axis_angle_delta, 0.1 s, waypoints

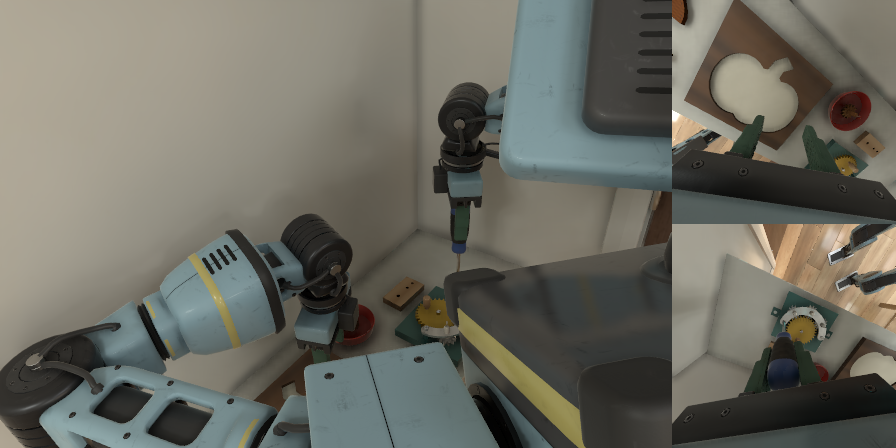R 560 15 192, 1 0 -100, -98 21 -1, 29. L 403 268 117, 9 0 -100, 90 -42 9, 54. Base. Camera -118 282 695, 83 -7 -56, -15 -98 -9

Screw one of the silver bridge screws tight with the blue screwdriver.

right position: 0.0 -0.1 -0.2; rotation: -0.04 0.17 0.99 0.5; gripper: 0.0
left position: 0.0 0.0 -0.1; rotation: -0.06 0.16 0.98 0.5
base: 0.0 0.0 0.0
